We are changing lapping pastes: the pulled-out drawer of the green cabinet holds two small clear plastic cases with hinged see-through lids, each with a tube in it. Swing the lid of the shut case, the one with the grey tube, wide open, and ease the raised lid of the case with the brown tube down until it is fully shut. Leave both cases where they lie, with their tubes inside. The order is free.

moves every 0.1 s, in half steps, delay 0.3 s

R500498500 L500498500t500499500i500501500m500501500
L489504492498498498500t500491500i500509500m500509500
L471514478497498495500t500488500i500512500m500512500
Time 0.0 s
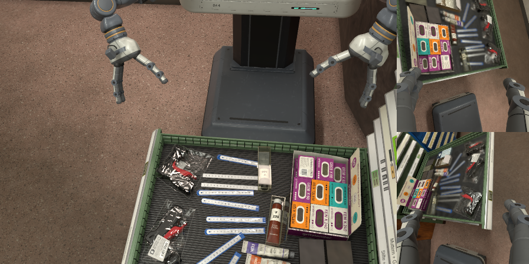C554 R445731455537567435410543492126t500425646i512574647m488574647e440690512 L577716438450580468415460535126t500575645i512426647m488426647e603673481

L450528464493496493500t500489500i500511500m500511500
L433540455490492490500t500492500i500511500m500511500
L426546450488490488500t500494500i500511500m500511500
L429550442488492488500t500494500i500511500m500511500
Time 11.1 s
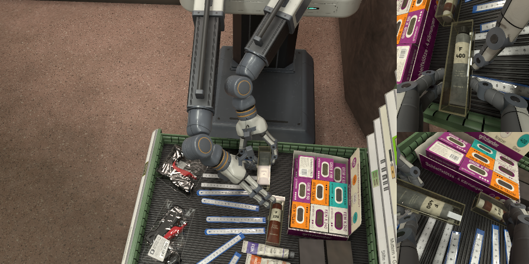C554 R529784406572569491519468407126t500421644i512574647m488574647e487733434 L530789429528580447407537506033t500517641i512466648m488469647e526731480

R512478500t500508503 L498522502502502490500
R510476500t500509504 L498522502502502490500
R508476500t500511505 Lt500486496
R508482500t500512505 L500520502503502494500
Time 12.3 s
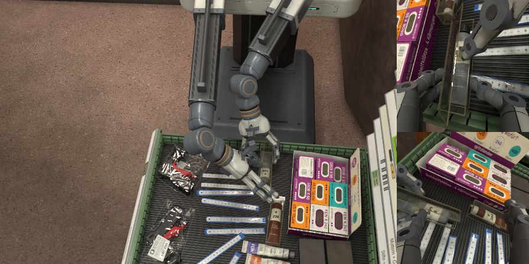C554 R530777406572568490518468407126t500429647i512574647m488574647e488728435 L531789429522583448405530507033t500519643i512468648m488470648e531729480

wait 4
Lt500477489i500524493m500524493
hold
hold
R506496501500506500500 L502500500501500504500t500488495i500513497m500513497
R508494501500510500500 L502494500502500511500t500501500i500501500m500501500
R510492502 L503484505500500510500t500501500i500499500m500499500
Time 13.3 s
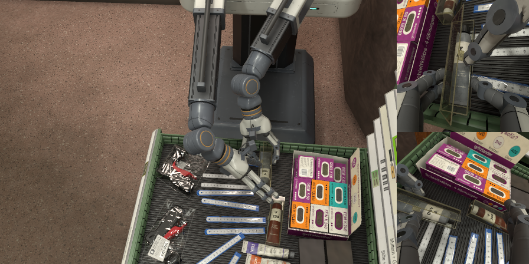C554 R530777406572568490517468407126t500425645i512574647m488574647e488728435 L531789429521583448405529507033t500519643i512468647m488470647e531729480

R506492501 L505474507499502508500t500502500i500497500m500497500
R506492501 L506460509498502510500t500502500i500496500m500496500
R506492501 L506450509498502512500t500511501i500493500m500493500
R510490500 L507442505497502514500t500515501i500493499m500493499
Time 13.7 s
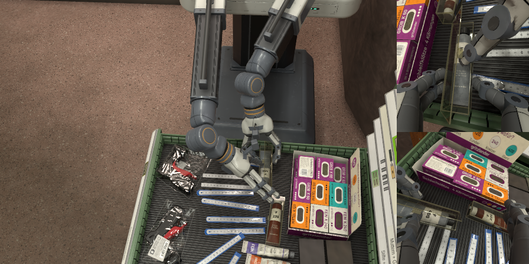C554 R532776406572568487513468406126t500425645i512574647m488574647e489727437 L531786430516584448403523508038t500522643i512466648m488468647e535726481

R512488500 L504438499497502514500t500513501i500498499m500496499
R518488499 L503438493497502514500t500507501
R525488499 L503438486497502514500t500503501
R529490497 L506440481495504515500i500501500
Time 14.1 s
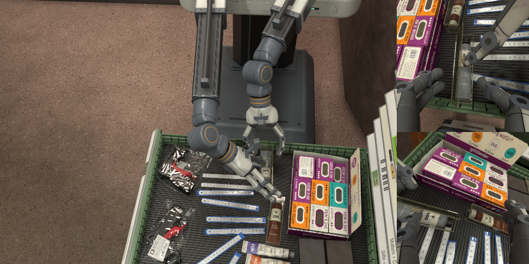C554 R533775405572568487513468406126t500425645i512574647m488574647e491726437 L532775431507585447401514509058t500535645i512460647m488462647e541717484

R531492498 L508440479495504515500t500501500
R531496496 L514442480498502512500
R531500498 L519444483499500508500
R529506497 L526452493
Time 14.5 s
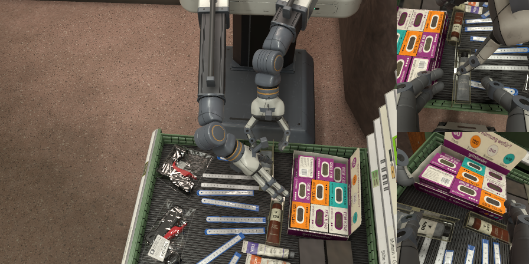C554 R539773405572568487513468406126t500425645i512574647m488574647e495724437 L533763427497583445401504511060t500539645i512461647m488462647e546708483

R525510499 L528462501
R521510498 L525474507
R516508499 L519482508
L511492506
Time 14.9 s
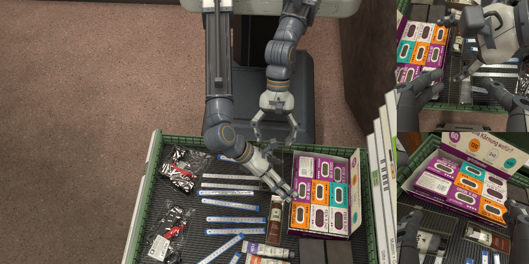C554 R545775404572568487513468406126t500425645i512574647m488574647e500725436 L538754425494583445401500511061t500539645i512461647m488462647e552700482

hold
R500498502
hold
hold
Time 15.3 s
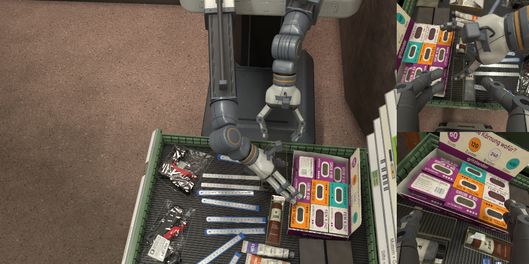C554 R547776404572568487513468406126t500425645i512574647m488574647e502727435 L541752426494583445401500511061t500539645i512461647m488462647e554699483

hold
hold
Rt500501500 L500498502
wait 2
R489476504 L498494502t500509500i500492500m500492500
R474454509 L495490503t500517500i500484500m500483500
R454436518t500499500 L491486504t500523500i500477500m500476500
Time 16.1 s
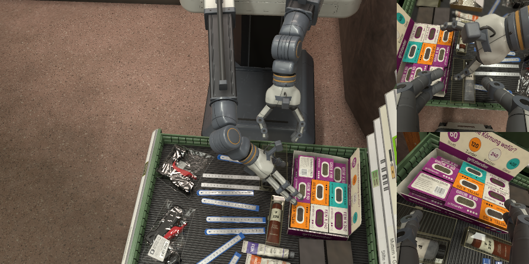C554 R547776404572568487513468406126t500425645i512574647m488574647e502727435 L541752426494583445401501511061t500539645i512461647m488462647e554699483

R442432526 L489484504t500526500i500478500m500476500
R431432530 L489482504t500519501i500483500m500481500
R429438533 L489480506t500509500i500488499m500488499
R424442537 L489482506t500506499i500493499
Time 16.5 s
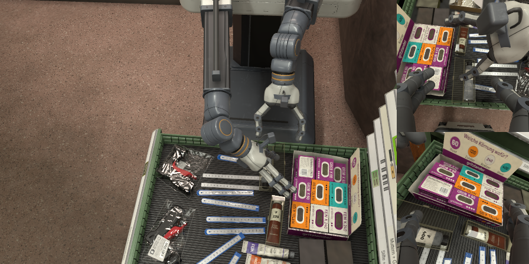C554 R538765407572568487513468406126t500425645i512574647m488574647e495717439 L539750426494583445401501511108t500563646i512439647m488438647e552697483

R424448537500500500500 L489484504t500503499
R435456531 L493488503500500500500
R452466526 L498492500t500490504i500499500
R475482514
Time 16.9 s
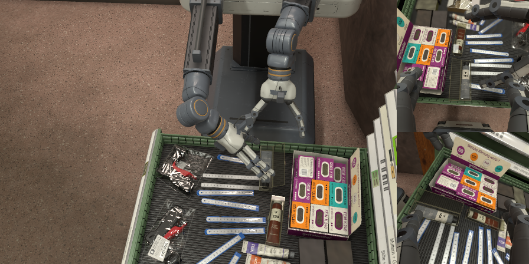C554 R523754413572568486513467406126t500427646i512574647m488574647e483708446 L536746428493583445401500512126t500584641i512427646m488426646e551695484

Lt500499500
hold
R502498500 Lt500501500
hold
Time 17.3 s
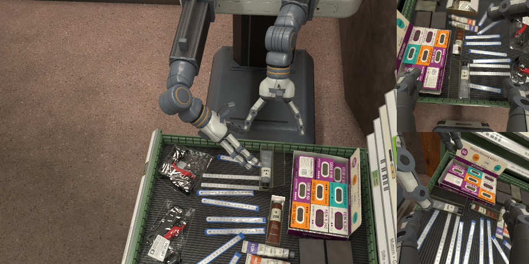C554 R517750416572568487513468406126t500425645i512574647m488574647e477704449 L536746427494583445401500511126t500574645i512426646m488426646e550694484

hold
hold
hold
hold
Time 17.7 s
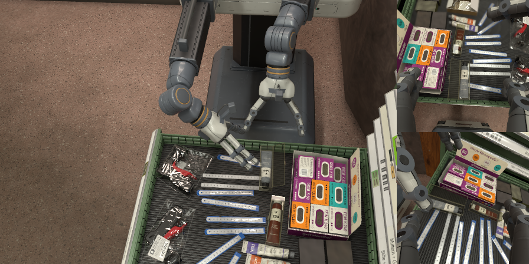C554 R517750416572568487513468406126t500425645i512574647m488574647e477704449 L536746427494583445401500511126t500575645i512426646m488426646e550694484

hold
hold
hold
hold
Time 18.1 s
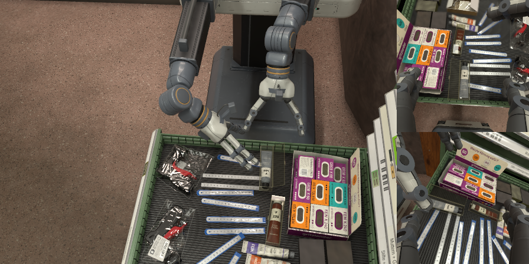C554 R517750416572568487513468406126t500425645i512574647m488574647e477704449 L536746427494583445401500511126t500575645i512426646m488426646e550694484

done
